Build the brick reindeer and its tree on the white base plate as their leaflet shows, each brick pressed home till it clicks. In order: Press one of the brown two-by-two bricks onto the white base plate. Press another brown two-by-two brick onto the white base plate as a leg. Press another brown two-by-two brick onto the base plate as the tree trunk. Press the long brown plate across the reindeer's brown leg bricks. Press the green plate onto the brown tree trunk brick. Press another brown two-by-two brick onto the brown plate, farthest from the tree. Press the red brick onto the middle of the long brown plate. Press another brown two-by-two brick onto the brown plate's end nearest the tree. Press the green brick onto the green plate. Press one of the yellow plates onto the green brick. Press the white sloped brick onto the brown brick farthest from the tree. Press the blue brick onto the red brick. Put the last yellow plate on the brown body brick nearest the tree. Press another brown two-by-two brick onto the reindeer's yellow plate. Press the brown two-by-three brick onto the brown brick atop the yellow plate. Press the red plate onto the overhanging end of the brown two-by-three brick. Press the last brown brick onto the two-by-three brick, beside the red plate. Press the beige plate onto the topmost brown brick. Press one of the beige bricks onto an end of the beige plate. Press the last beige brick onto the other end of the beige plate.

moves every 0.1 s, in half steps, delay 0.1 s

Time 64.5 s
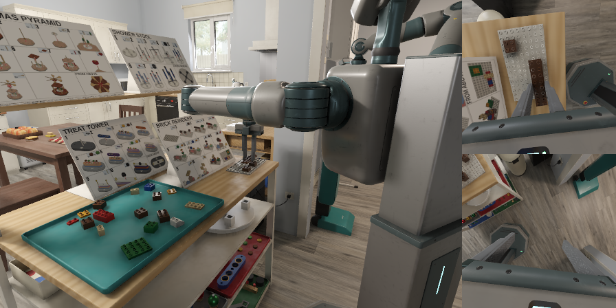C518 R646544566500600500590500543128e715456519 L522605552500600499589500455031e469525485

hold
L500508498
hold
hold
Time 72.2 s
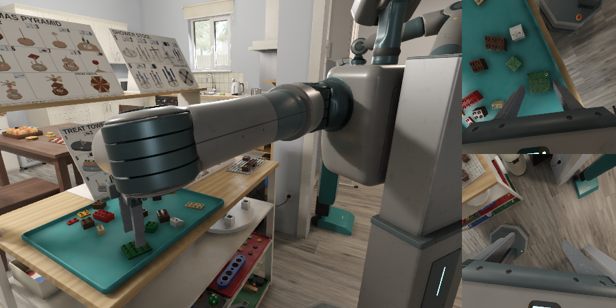C518 R646544565500600500590500543128e715456520 L436608399500600500564500423075e478525327

hold
L502498498
hold
L500504498
L500516498
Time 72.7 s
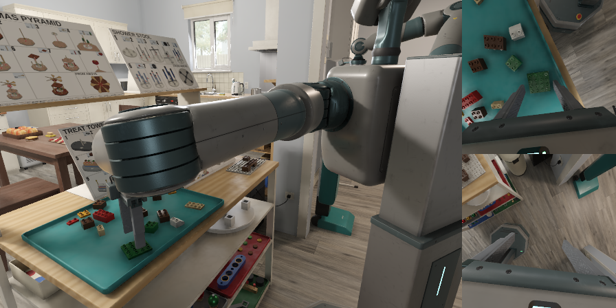C518 R646544565500600500590500543128e715456520 L436608399500600500564500424075e478525327

L500526498
L500534498
L502534498
L502528498e494510507
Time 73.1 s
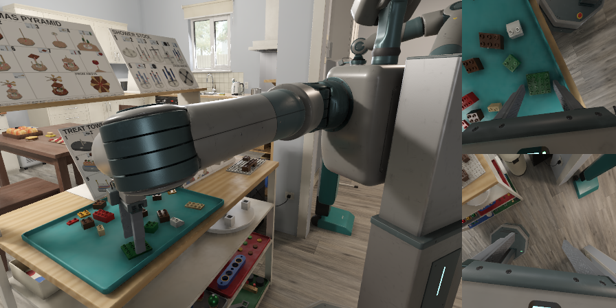C518 R646544565500600500590500543128e715456520 L436612399500600500565500424075e478525327

L502518498
hold
hold
hold
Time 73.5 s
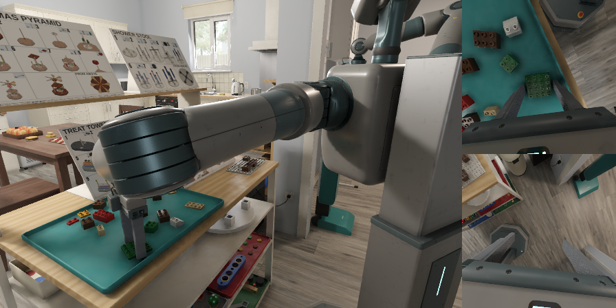C518 R646544565500600500590500543128e715456520 L436616399500600500564500424075e477526328

hold
hold
hold
L504498501
L506498501
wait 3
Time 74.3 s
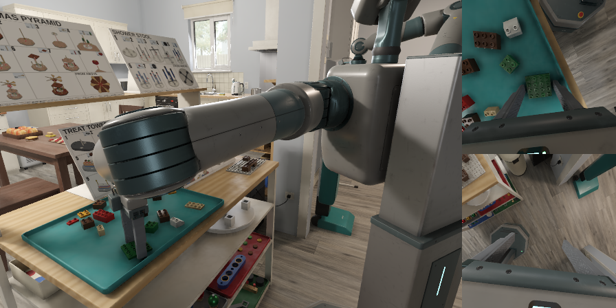C518 R646544565500600500590500543128e715456520 L436616399500600500565500424075e477526328

hold
L502498500500500500460
L502498500500500500460
L502498498500500500460
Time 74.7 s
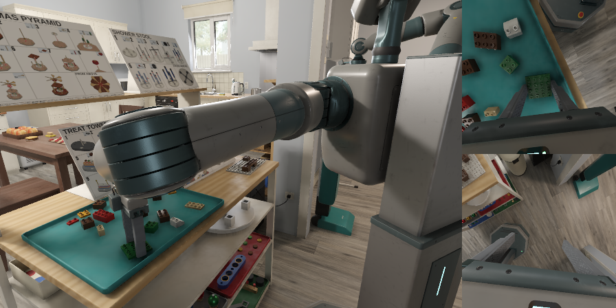C518 R646544565500600500590500543128e715456520 L437616399500600500564500424063e477526328

L500498498500500500490
L500486498500500500490
L502464498500500500490
L509446514500504500500
L522438540500506500500
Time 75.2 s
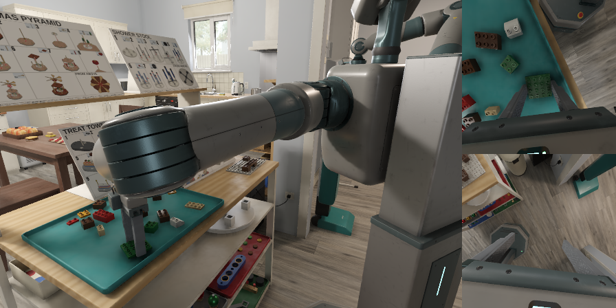C518 R646544565500600500590500543128e715456520 L436613399500600500564500424063e478525327

L535448573500512500500e464502531
L549466603500518500500
L557482621500522500500
L561492630500524500500
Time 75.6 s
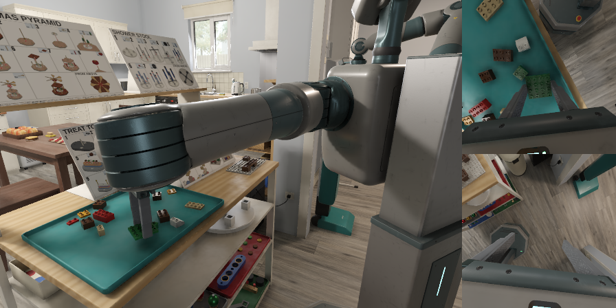C518 R646544565500600500590500543128e715456520 L441606408500600500560500420063e473525331

L563496631500524500500
L565498631500524498500
L565498633500526498500
L565496633502526498500
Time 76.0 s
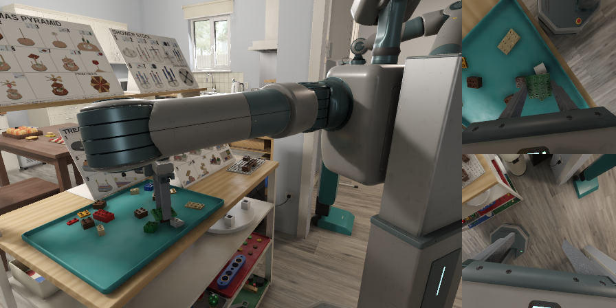C518 R646544565500600500590500543128e715456520 L450605429499600499549500413063e460524346

L565496633502526500500
L565496633502524500500
L565498633500524500500
Re498500502 L565496633500524500500e450498663
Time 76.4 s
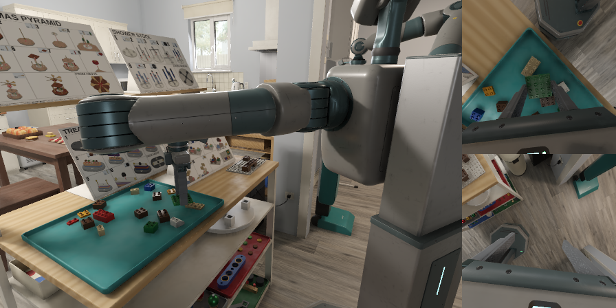C518 R646544565500600500590500543128e715456520 L460605451500600500536500407063e447524368

L565496633502524498500e461494666
L563496633502524498500
L563496633502526500500
L563498633502526500500
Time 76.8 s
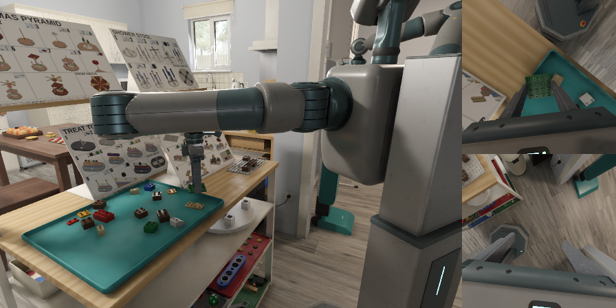C518 R646544565500600500590500543128e715456520 L470605473500600500523500403063e440524394

L563496633502526500500
L563496633502524500500
L563496633502524500500e520494658
L565498633502524500500
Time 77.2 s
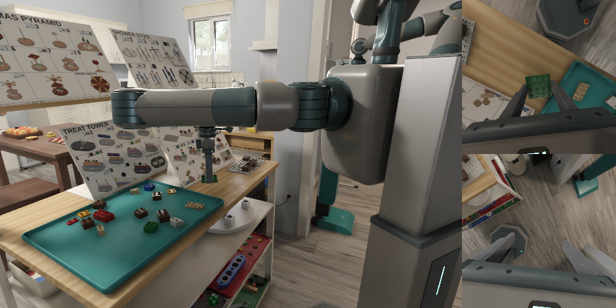C518 R646544565500600500590500543128e715456520 L480604494500600500509500400063e439524421

L565498633502524500500
L563496633502526500500
L563496633502526500500
L563496633502526500500
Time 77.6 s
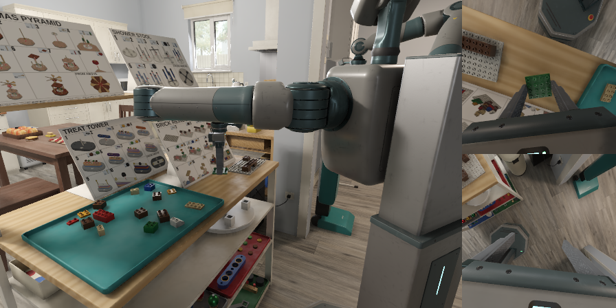C518 R646544566500600500590500543128e715456519 L490604516500600499496499400063e445523445

L563498631502524500500e567500632
L563498631502524500500
L561496632502524500500
L561496632502524500500
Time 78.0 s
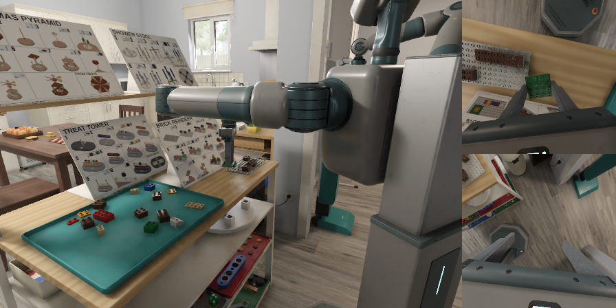C518 R646545566500600500590500543128e715456519 L500604537500600499482499402063e455523467

L561496632502524500500
L561498630502524500500
L560498628502524500500e610508604
L557496623504524501500e612508596
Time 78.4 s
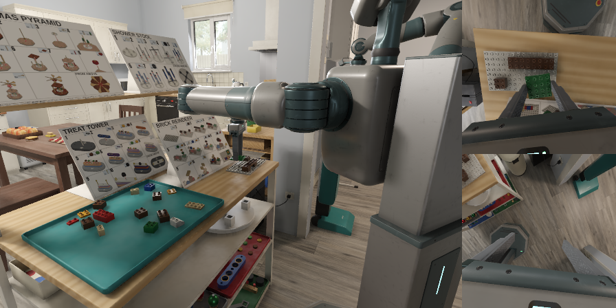C518 R646544566500600500590500543128e715456519 L509604559500600499469499405063e469525485

L551498612504522501500e611510584
Re497504505 L542504595504518501500e601514569
L532512570504512501500e583514553
L516526540
